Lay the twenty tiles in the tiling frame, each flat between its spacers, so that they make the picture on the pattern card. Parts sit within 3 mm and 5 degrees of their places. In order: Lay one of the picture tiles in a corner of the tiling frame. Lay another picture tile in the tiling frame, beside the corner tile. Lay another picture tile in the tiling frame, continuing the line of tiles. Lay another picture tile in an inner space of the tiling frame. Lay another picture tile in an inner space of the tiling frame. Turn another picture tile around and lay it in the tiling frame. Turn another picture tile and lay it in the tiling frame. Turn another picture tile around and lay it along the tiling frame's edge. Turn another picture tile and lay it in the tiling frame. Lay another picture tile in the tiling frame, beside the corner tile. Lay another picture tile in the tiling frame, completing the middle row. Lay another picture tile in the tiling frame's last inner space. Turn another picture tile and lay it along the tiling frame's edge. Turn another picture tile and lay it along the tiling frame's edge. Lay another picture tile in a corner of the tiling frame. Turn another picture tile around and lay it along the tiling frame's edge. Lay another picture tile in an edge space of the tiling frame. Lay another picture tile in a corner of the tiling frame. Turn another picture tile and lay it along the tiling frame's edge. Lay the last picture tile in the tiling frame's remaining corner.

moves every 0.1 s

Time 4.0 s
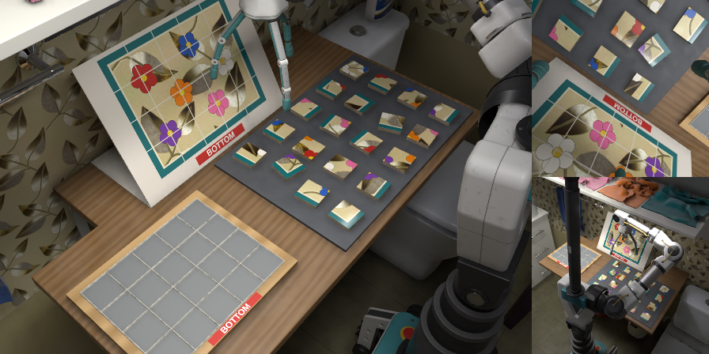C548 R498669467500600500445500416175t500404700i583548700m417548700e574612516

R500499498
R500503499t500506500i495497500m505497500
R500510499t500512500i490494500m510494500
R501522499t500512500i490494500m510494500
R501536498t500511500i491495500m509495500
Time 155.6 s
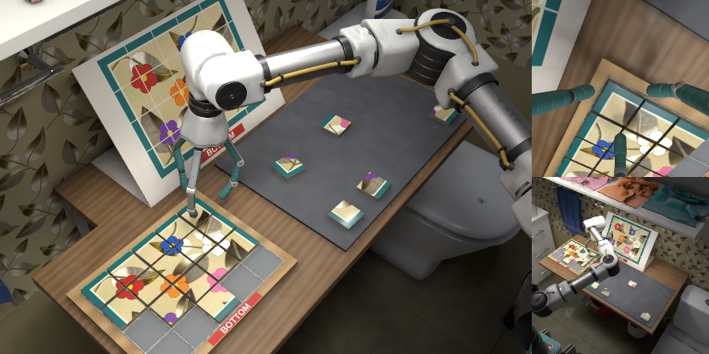C548 R470703420489599488575500434069t500459700i536520700m464520700e569632438

R542490536503498498500
R551493544503498497500
R556495549503498497500e549504517
R558497551503498497500e551505515
R559498551504498497500e550504512
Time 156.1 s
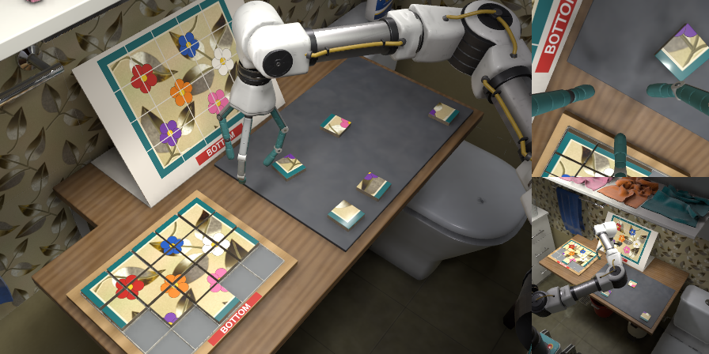C548 R493701440492599492577501436069t500459700i536520700m464520700e589632445

R559498551504497497500e549508510
R559499550504497497500e546507507
R559500551504497497500
R559500551504498496500
R559501551504498496500
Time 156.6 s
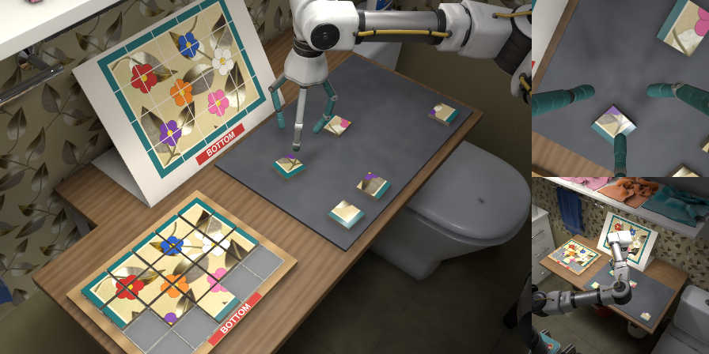C548 R519701463496600497579501439069t500459700i536520700m464520700e610636448

R555503548503498497500
R550504542503498497500e532509500
R540505533
R528505523502499498500
R516504513
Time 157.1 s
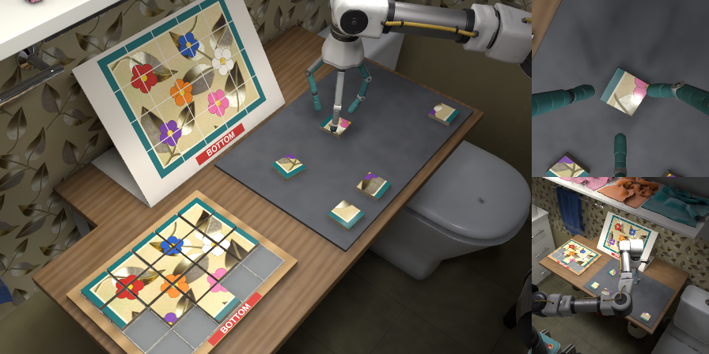C548 R537703479499600499581500441069t500459700i536520700m464520700e624640448

R507502505
hold
hold
hold
R500507498501500500500
R500514498
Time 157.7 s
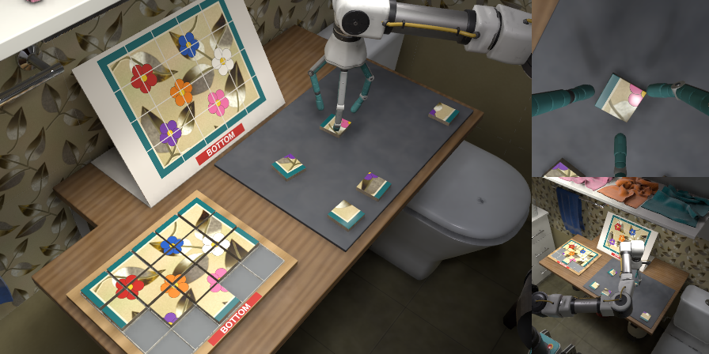C548 R539705480500600500581500441069t500459700i536520700m464520700e625641448

R501519498
R501516499
R500510499
R500505499t500503500i497499500m503498500
R500502498t500505500i495498500m505497500
